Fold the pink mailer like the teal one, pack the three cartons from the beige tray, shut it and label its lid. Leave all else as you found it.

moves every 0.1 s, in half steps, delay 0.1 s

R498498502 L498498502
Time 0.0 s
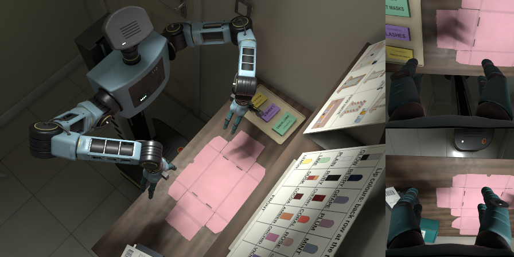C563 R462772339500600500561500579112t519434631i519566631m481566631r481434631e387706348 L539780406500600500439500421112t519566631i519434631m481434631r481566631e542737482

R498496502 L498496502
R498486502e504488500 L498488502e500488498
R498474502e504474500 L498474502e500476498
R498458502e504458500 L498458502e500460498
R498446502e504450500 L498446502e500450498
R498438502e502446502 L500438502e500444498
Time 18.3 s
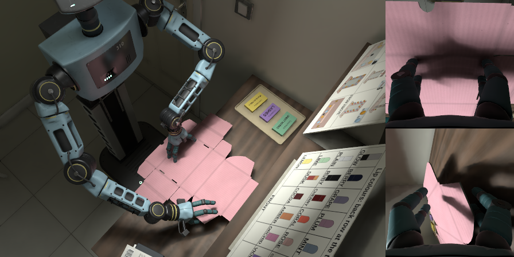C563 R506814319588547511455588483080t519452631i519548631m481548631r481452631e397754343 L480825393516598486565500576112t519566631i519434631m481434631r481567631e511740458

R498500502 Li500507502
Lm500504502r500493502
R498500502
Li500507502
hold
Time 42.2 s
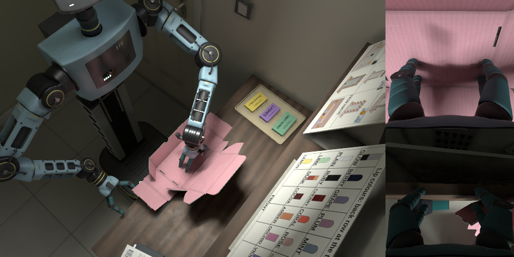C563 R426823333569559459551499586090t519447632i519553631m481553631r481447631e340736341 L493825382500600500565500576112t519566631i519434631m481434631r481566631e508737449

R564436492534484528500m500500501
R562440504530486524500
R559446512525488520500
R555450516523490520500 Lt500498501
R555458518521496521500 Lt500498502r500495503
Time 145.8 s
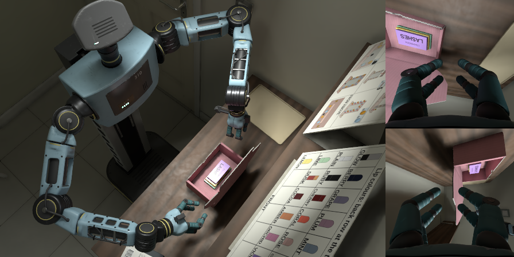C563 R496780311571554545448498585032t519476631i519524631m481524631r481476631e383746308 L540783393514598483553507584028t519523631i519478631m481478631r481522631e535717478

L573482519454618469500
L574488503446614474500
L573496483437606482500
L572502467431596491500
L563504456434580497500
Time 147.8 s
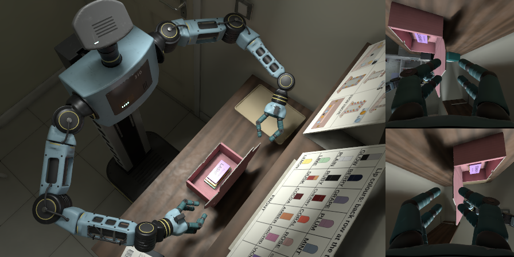C563 R496780311572554544448498586032t519476631i519524631m481524631r481476631e383746308 L565781385466554423592503461031t519523631i519476631m481476631r481524631e532735484

hold
R500502504 L496500498
R511512519 L485512485e499516490
R524526534500498500500 L474524466498498498500e497530486
R537536544 L461536455e497542480
R543538545t500504500i500496500m500496500r500504500 L457538453t500497500i500503500m500504500r500496500e495544480
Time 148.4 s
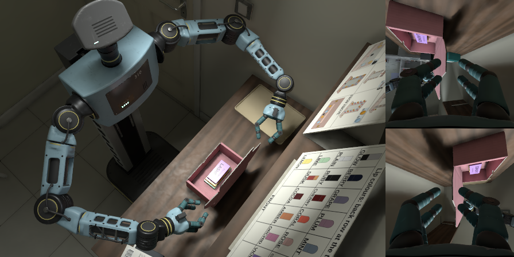C563 R499783314571554545448498585032t519476631i519524631m481524631r481476631e386748308 L562783382467553422592502462031t519523631i519476631m481476631r481524631e532739482

R541534539t500506499i500491498m500491498r500509498 L459534461500500500500t500493498i500509498m500508498r500492498
R532526534t500504500i500496500m500496500r500504500 L464526470t500495500i500504500m500504500r500496500
R516516525t500505500i500496500m500496500r500504500 L463516491t500495500i500504500m500504500r500496500
R499506520i500497501m500497501r500503501 L462506507t500496501i500503501m500503501r500497501
Rt500505500m500496500r500504500 L473500514t500495500i500504501m500504501r500497501
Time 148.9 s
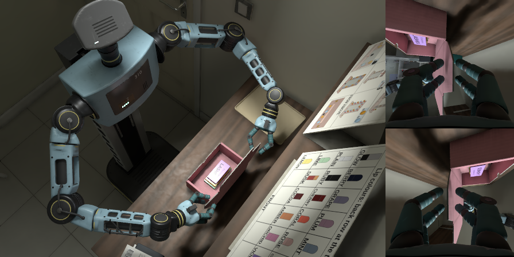C563 R506789320571554545447498585021t519481631i519518630m481518631r481482631e392751310 L555789375467553422592502462019t519517631i519482631m481482631r481518630e531743480

R493498509t500505500i500496500m500496500r500504500 Lt500500499i500504500m500504500r500496500
Rt500505500i500495500m500495500r500505500 Lt500501500i500505500m500505500r500495500
R498500500t500505500i500495500 Li500506500m500505500r500495500
Rt500499500i500495500m500496500r500504500 L498500500i500505500m500505500r500495500
Rt500498500i500495500m500496500r500505500 Li500505500m500505500r500495500
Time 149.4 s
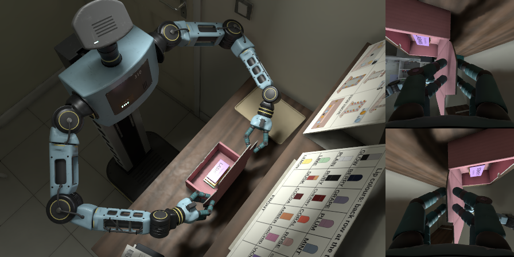C563 R506789322571554545447498585006t519489631i519511631m481512631r481488631e391751310 L552789376467553422592502462011t519516631i519489631m481489631r481512631e531743483

Ri500495500m500495500 Li500505500m500505500r500495500
Ri500495500m500495500r500505500 Li500505500m500505500r500495500
Rt500501499i500499499m500499499r500502499 Lt500494497i500507496m500508496r500492496
Rt500510496i500487493m500486493r500514493 Lt500485493i500519488m500521488r500480488
Rt500519491i500476485m500474484r500526484 Lt500478489i500528480m500531478r500469479
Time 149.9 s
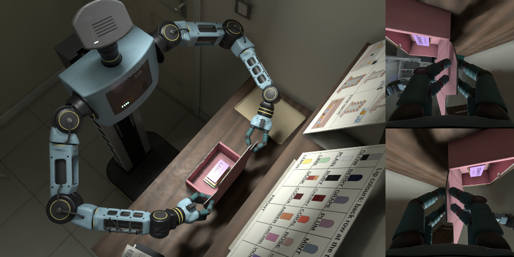C563 R506789322571554545447498585003t519487631i519506631m481509631r481492631e391751310 L552789377467553422592502462003t519515631i519496631m481492632r481508632e531743483

R496498502500504500500t500522488i500470478m500467477r500532477 L496498502500496500500t500479489i500527480m500533475r500468477
R493500511498526500500i500471479 L488498505502474498500t500480490m500532476
R487500519498548500500 L479498509502452498500m500532477
R486500525498560500500m500469478 L473498510502440498500t500481490
R488500529500558500500 L470500508500442500500
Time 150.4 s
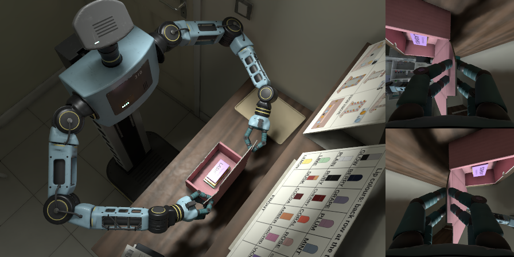C563 R505790323576555536458499591000t518490629i519503629m481507630r481494630e387749309 L551790377477554419596501473000t518512629i519499628m481494630r481507630e529741487

R492500527502552500500 L476500504500446500500
R498498524502546498500 L476500500500454500500
R500498522500542498500 L476498496498460500500
R502498522500540498500 L476498494498462500500
R504498522500542500500e518552525 L475498492500460500500
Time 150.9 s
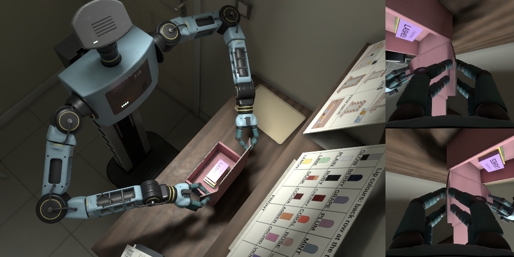C563 R504789327584555506494499600000t518490629i519503629m481506630r481494630e383752310 L547790378509555417599501511000t518512629i519499628m481494630r481507630e527735495

R506498528498552500500 L473500488502450500500
R510498531498564500500 L471498482500436498500
R515498537498572500500 L468498478500428498500m500530479
R519498537500576500500m500472480 L468498474498422496500
R523498537498576500500 L470498470500422498500
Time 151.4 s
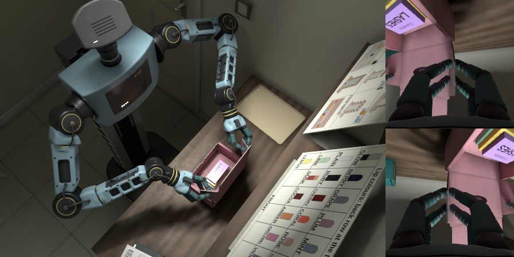C563 R505789332579555472533500594000t519491629i519503629m481505629r481492631e390766318 L542790376539555426588501548000t519511629i519499628m481496630r481508631e526746492

R523498537498572500500 L470498470500426498500
R516498529498552500500 L474496476500448498500
R509498521 Lt500482491m500528480
Rt500518490m500474481 L488496495502492498500
L492498499
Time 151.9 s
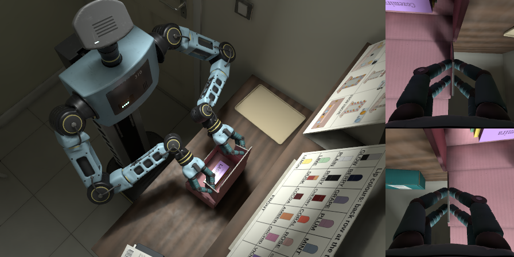C563 R508789336559554440572500570000t519491629i519504630m481503629r481491631e410776334 L539789372568554451558501582000t519511629i519498629m481497630r481509631e523763472

R499498508
R498500506498496498500 L494500498500502498500
R489508511487494489500 L484508501491498487500
R477518516476490476500i500470478m500475482r500535476 L470516506480494471500
R469530522467490464500 L463526513471494460500e472532508
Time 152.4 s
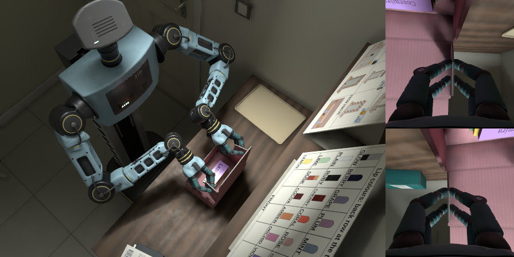C563 R508789336560552439572499570000t519491629i519504630m481503629r481491631e409777334 L538790372570552451557501582000t519511629i519498629m481497630r481509631e523764472

R468536526463492458500 L461532517467498454500i500527480m500526481r500465476
R472540526463494456500 L465536518467502454500
R478542524463492460500 L471538518469506456500
R479540517465490464500e480506505 L477536518473508458500
R481538509466488470500 L485534517479510459500
